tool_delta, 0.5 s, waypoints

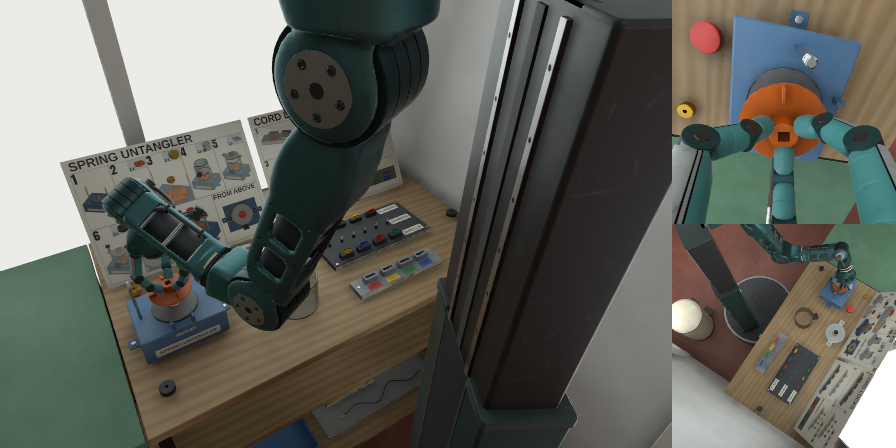R -331 629 651, 0 100 0, 23 0 -97, 21, tips 0 -19 152, 16 9 152, -16 9 153. Base. Camera 759, 0 60 80, 100 0 0

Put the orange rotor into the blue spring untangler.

R501500497500498521485t500506498i493495497m506494497 B500500500
